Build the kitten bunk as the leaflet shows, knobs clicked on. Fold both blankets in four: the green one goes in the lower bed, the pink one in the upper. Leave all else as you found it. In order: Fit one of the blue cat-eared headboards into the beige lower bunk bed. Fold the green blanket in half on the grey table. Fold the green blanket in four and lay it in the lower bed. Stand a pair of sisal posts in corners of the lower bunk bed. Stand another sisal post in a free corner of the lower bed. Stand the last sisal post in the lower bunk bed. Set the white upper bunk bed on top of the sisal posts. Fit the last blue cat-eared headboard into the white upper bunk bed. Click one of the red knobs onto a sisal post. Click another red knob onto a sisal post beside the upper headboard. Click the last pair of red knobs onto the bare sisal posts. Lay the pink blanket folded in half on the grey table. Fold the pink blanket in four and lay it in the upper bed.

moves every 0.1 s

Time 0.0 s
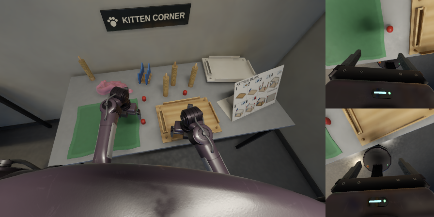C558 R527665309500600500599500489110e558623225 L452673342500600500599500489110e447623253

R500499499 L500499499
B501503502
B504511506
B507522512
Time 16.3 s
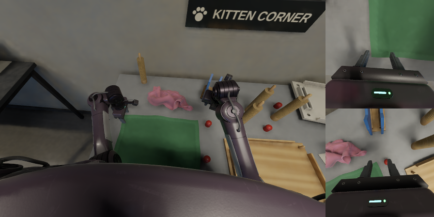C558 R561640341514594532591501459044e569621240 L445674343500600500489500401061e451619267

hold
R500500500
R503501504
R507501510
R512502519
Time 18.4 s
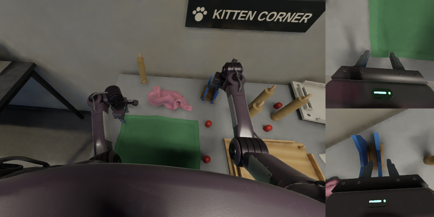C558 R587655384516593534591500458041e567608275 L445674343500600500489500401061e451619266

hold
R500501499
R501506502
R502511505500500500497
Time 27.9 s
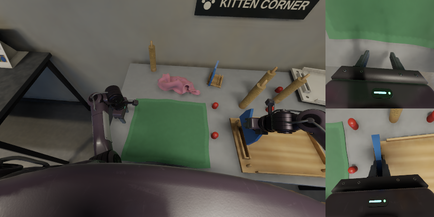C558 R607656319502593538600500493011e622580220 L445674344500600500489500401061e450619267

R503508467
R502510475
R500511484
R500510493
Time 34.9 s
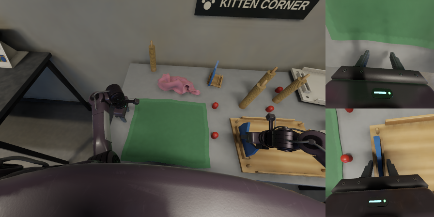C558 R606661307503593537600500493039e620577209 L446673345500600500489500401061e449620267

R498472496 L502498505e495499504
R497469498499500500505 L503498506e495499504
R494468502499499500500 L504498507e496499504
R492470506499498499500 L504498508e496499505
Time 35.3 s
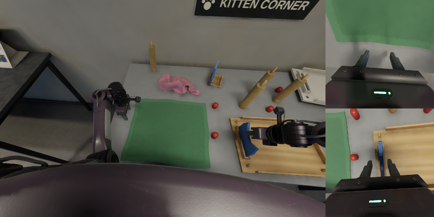C558 R605648307502593537600500494044e622574209 L448673348500600500489500401061e448619268

R489478511499494498500 L505498508
R486488514498491498500 L504498507500500500497
R486496513497491498500e514472534 L503498506
R490499509498492498500e507481528 L502498505
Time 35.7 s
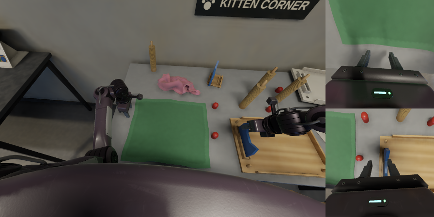C558 R600643313501594534600496506044e627565221 L450672352500600500489500401055e447618271

R492500507498492498500e503498518 L502498504
R490502509498491498500e497518518 L503498503
R486502514497489497500 L504498505
R481503517496486497500 L504498507500500500497
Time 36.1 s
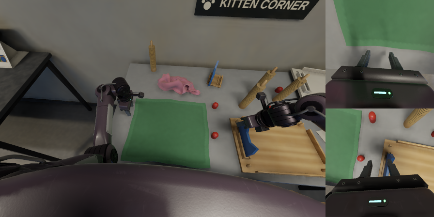C558 R595645319500596530597493521044e626571230 L452672354500600500489500401055e446617273

R480503519496485497500e486533533 L504498508500499500497
R481502519496486496500e489519535 L504498508
R482501518497486496500e489513534 L504498507
R482502517497486496500e489508534 L504497508501500499496
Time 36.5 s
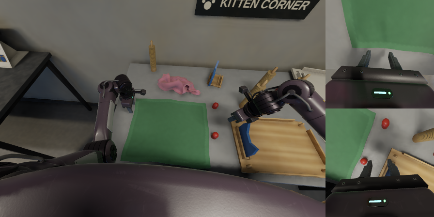C558 R587646327499597524590490543044e621581244 L454671358500600500490500401051e446616276

R482502517497486496500e490501535 L504498507
R482502518496486497500e491495536 L504498507500500500500
R482502518496486497500e490492536 L505498507
R483502518497486496500e488492534 L504498508
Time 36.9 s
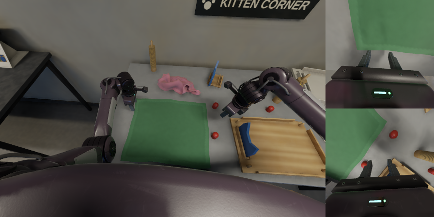C558 R580648335500598518577489562044e618579259 L456671361500600500490500401051e445614279

R483503517497486496500e486492533 L504499508500500500497
R484505517496486497500e485493531 L504499507
R485507517496486498500e483494530 L504499507
R486509517497485498500e483494527 L505499507
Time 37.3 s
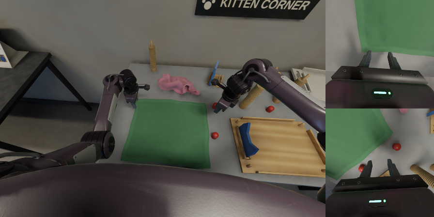C558 R573651343501599512561490578044e612576272 L459671365500600500490500401048e444612283

R487512517497485499500e482494525 L505499508
R488513517497486499500e481494524 L505499508
R488513517497486499500e479494524 L504500507
R489513517497485500500e477495523 L504500507501500499497
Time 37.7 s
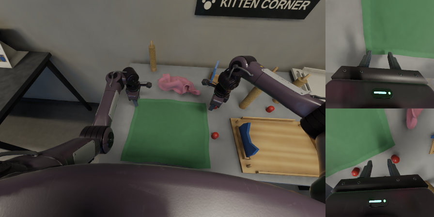C558 R568657351500600507542494591044e604573282 L461671369500600500490500401048e443609287

R489513517497486500500 L504500507
R489513515498486499500 L504500507500500500500
R489513514498487499500 L503501505
R490512514497488499500 L503501504
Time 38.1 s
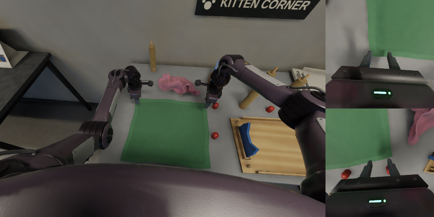C558 R564664359500600502522498598044e593573291 L463672372500600500490500401045e443607290

R492512512498489499500 L502503502
R494513508499492500500 L500504501
R496515504499496500500 L500504499
R498515501500498500500 L500503498
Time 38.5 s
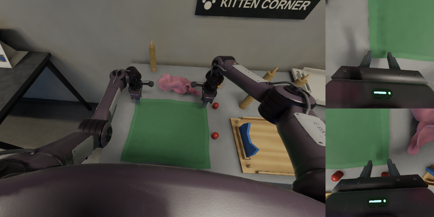C558 R562670363500600499511501599044e581574296 L463674373500600500490500401045e442606291

R499514499 L500503498
R500512497 L500502499
R500507497
R500503498
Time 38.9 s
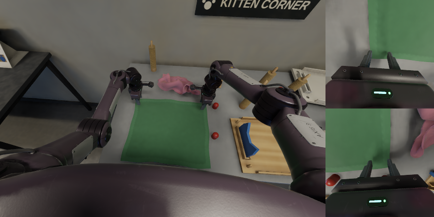C558 R562675363500600500511500599044e578576297 L463675373500600500490500401045e442606291

L501499498
hold
hold
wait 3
R501499497
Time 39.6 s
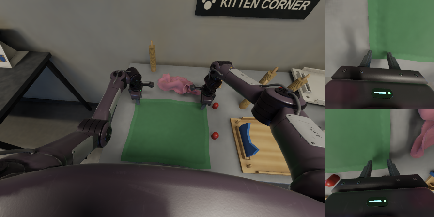C558 R562675363500600500511500599044e578576297 L463675373500600500490500401045e442606291

hold
R500498497
hold
hold
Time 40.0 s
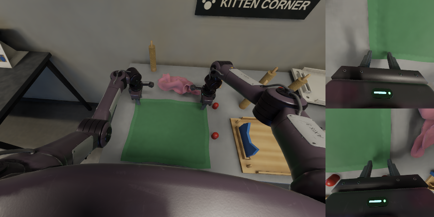C558 R562675363500600500511500599044e578576297 L463675373500600500490500401045e442606291

R500501498 L499501498
R500503498 L499503498
R499504498 L499504499
R500505498 L500505499
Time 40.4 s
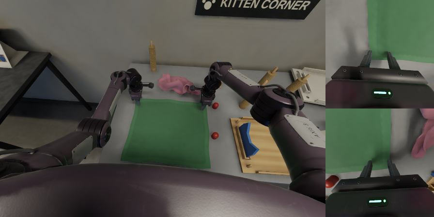C558 R562677363500600500511500599044e577577297 L463677373500600500490500401045e441605292

R500505497 L500506498
R500505497500499500500 L499506498
R500505498 L499505498
R500505498 L499505498
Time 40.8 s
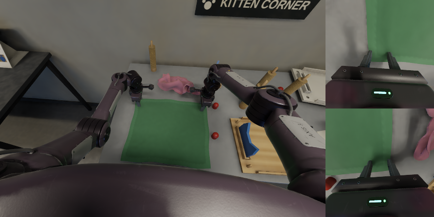C558 R562680363500600500510500599044e574578297 L463680373500600500490500401045e441605292

R500503498 L500504498
R500502498 L500503498
hold
hold
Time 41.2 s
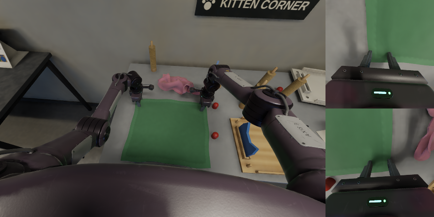C558 R562681364500600500510500599044e572579298 L463681374500600501490501401045e441605293

R499502488500500500490 L499502488500500500490
R498501479500500500490 L498502480500500500490
R500501481500500500490 L498501483499500500490
hold
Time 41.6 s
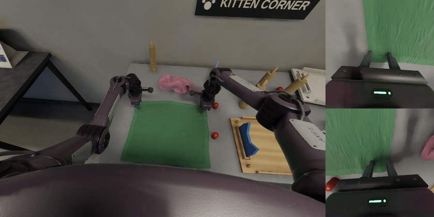C558 R561681358500600500510500600034e581579295 L462680369500600500490500401041e440609288

R500501497500500500490
R500501498499500500490 L500501499500500500490
R501501498499500500490 L500501498500500500490
R501501498500500499490 L500502498500500500490
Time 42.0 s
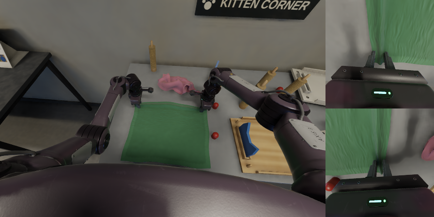C558 R562681358500600500510500600015e581579294 L463680368500600500490500401019e440609287

R501501497500500499492 L500501498500500500490
R501501497500501500492 L499501498500500500492
R500501498 L500502498500500500492
R500501498500500500500
hold
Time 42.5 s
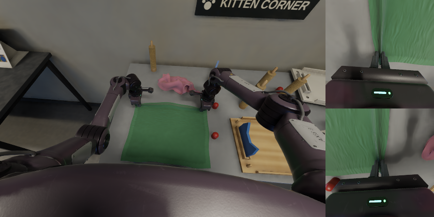C558 R562681358500600500510500599006e582580294 L462680368500600501490501401007e440609287

hold
Le503501499
Le506504495
Le508505493
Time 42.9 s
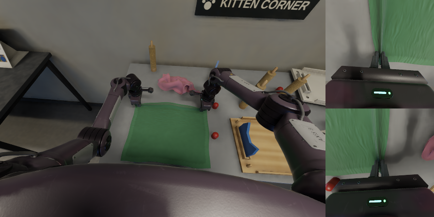C558 R561681358500600500510500599006e582580294 L462680368500600500490500401007e441610286

Le508505493
Le508505493
Le507504494
Le506503496
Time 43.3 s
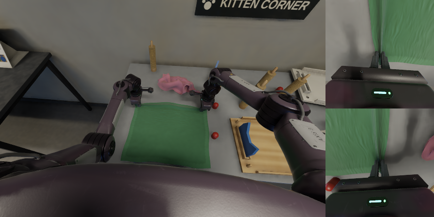C558 R561681358500600500510500599006e582580294 L462680368500600500490500401007e444613282

R501500498 L500500498
R500499497 L499499497
R500496495 L499497495
R500493493501500500500 L499493493501500500500
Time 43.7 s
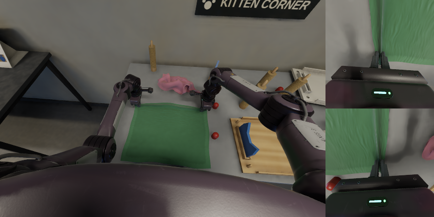C558 R561679357500600500510500599005e583579293 L462679367500600500490500401006e445614279

R500489492502500500500 L500489493
R500486490 L500486492502500500500
R500485489502500500500 L499485490502500500500
R499485488503500499500 L498485489502500500500
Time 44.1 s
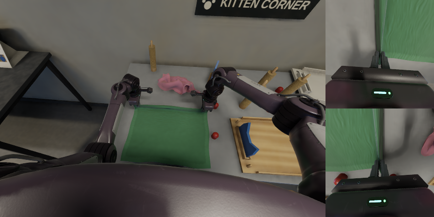C558 R561674353500600503510497599005e591578290 L462674363500600503490503401006e446617274

R498484487503500499500 L498484487503500500500
R499483485503500500500 L499484485503500500500
R499483483503500500500 L498484484503500499500
R498484483503500500500 L498484483504500499500
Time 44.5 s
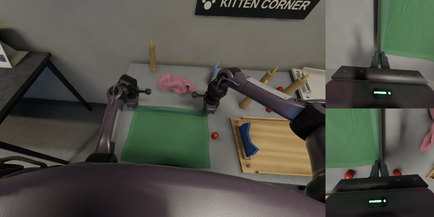C558 R560667347501600508510492599005e600576284 L461666357501600509490509401006e447620266

R498484484504500500500e515493490 L498484483504500500500
R498484483504500499500 L498484483504500500500
R498484483504500499500 L498484483504500500500
R498485482504500500500 L498486483504500500500
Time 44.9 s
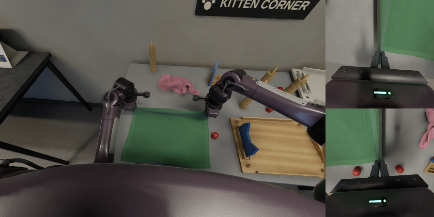C558 R560660340502599515510485598005e607574279 L460660350501599515490515402006e448622256

R499486481505500500500 L498487482505500499500
R498487481505500499500 L498487481505500499500
R498488480505500499500 L498488480505500500500
R498489480506500500500 L497490480505500500500
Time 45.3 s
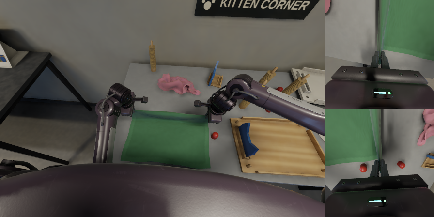C558 R559654331503597523510477597005e613572272 L460654342502597523490523403006e449623246

R497491480506500500500 L497492480506500499500
R497493479506500499500 L497494479506500499500
R497495479506500499500 L497496479506500499500
R498497480506500499500 L497498480506500499500
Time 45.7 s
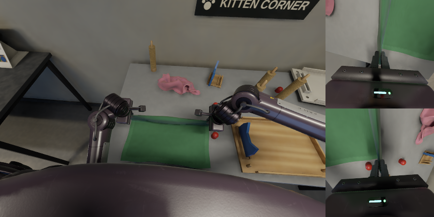C558 R558652323503595532510468594005e618571265 L459652333504595532490532406006e446622233

R498501480506500499500 L496501480506500500500
R497503480506500499500 L496504480506500500500
R496506480506500500500 L496506480506500499500
R497508480506500500500 L496508480506500499500e448482476
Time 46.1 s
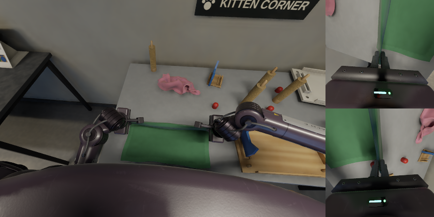C558 R557654314504591540510460591005e622571258 L457654325504591541491541409006e430618220

R497509480506500499500 L497510480506500499500
R497510480506499499500 L497510481506500499500
R496511481506499500500 L497511482506500499500
R497512482506500500500 L497513481506500500500
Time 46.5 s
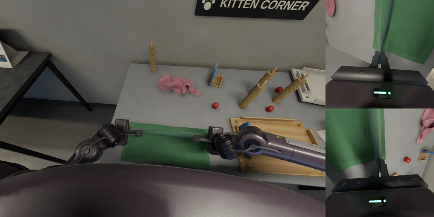C558 R555659306505588548509452587005e625571250 L456659317505587549491549413006e401605218

R497512483506500500500 L497513482505500500500
R498512484505500500500e500500499 L497512484505500500500
R499512484505500500500 L498512484505500500500
R499513485506500500500 L497513484505500500500
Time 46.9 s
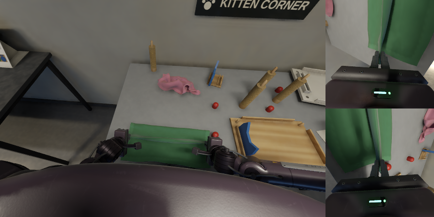C558 R554664299505584554509446583005e625571248 L456664309506583555491555417006e387594224

R499513485505500499500 L497513485504500499500e499495493
R499512486505500499500e490521505 L497513485504500500500
R499511487505500500500e490523498 L498512486504500500500
R500510488505500500500e490522495 L499511487504500500500
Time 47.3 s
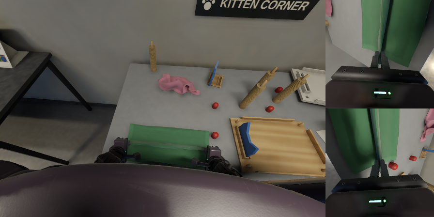C558 R554670292506580560508440580005e621579250 L455670303507580560491560421006e387592221

R499509490504500499500e492519495 L499510488504500500500
R499508491503501499500e493516495 L499508490
R499507492503501500500e494513495 L499507492502500500500
R500506493e496509494 L499505494
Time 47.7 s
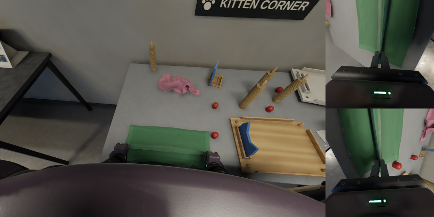C558 R554674289506577563508437577005e618587248 L454674300507577563491563423006e388592218

R500504495 L499504495502500500500
R500502497501500500500 L499502496
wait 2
R500499499 L500500499
hold
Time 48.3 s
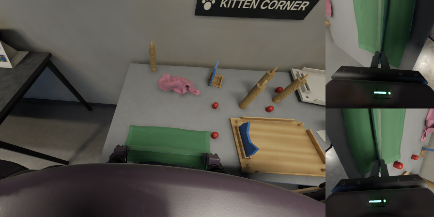C558 R554675288506577564508436576005e617588247 L454675298507576564491564424006e389592217

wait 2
L499499499
R500499498500500500517 L499499498500500500516
R500498497 L499498496
R500497495500500500524e499502493 L499497495500500500523
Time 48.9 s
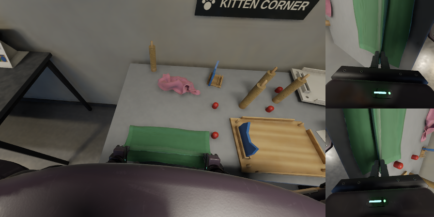C558 R554675287506577564508436577005e617588247 L454675298507577564491564424006e388592217

R499496494e500503489 L499496495
R499495494500500500523e500502492 L500495494500500500519
R499495494e500502493 L500495493
R499494493500500500503e500502492 L499495493
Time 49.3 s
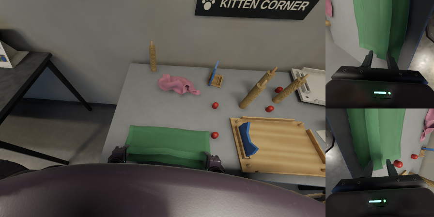C558 R554673285507577563508436577038e618589243 L454673296507577564491564424039e387590217

R499493493e501501492 L499493494
R500493493e501499493 L499492494499499500504
R500492494499500500500e502497495 L500492494
R499491494498500500504e502497496 L500492494498500500500
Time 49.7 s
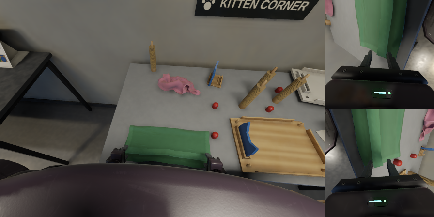C558 R553670282506578563508437577041e618588240 L454670293507577563492563423043e386588216

R499492495498500500500e502498495 L499492494
R499492495498500500500e502498494 L499491495499500500504
R499491494e502498493 L499491494498500500500
R500491494499500500504e502498493 L499492494
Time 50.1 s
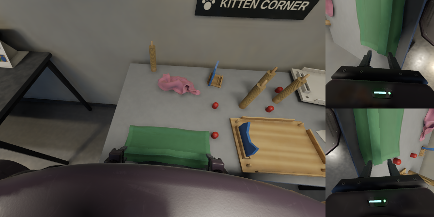C558 R553666280506579560508439579045e619587237 L453666291507579561492561421047e384585216

R500492494498500500500 L500492494499500500500
R499493495 L500493495498500501503
R499494496499500500500 L500494496
R500496497e501498494 L499496497
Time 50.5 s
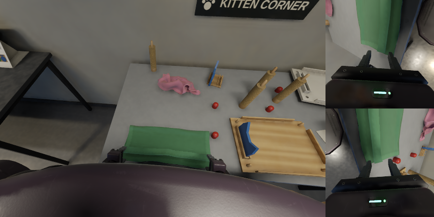C558 R553663278506581559508441580049e620587236 L453663289506581559491559420050e383583216

hold
L500499499
hold
hold
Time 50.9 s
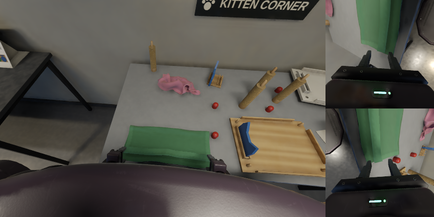C558 R553663278506581558508441581049e620586234 L453663288506581559491559420050e383583216

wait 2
L500500500
R499500500
L499500500
R500500500
hold
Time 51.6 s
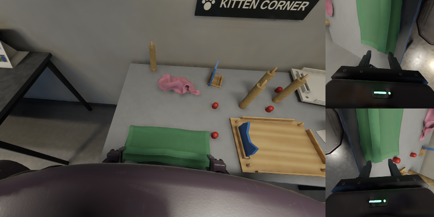C558 R553663278506581558508441580049e620587235 L453663289506581559491559420050e383583216

hold
R500500500499501501500 L501499500499499499500
R500500501499502501504 L501499501499498499503
R499499503499504502500 L502499502498497498500
